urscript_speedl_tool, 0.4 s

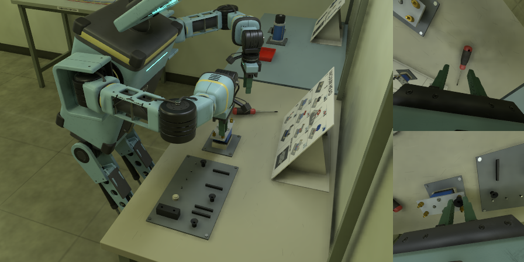R 103 749 1084, 2 100 8, -36 8 -93, 21. L 215 708 1334, -1 100 0, -8 0 100, 44. Base. Camera 856, 0 57 82, 100 -1 0

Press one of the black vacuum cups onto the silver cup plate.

speedl(in_tool([0.000, 0.000, -0.001, 0.00, 0.00, 0.00]), a=5) # right
rq_move(171) # right
speedl(in_tool([0.000, 0.000, 0.000, 0.00, 0.00, 0.00]), a=5) # left
rq_move(153) # left
set_base([0.000, 0.000, 0.000])
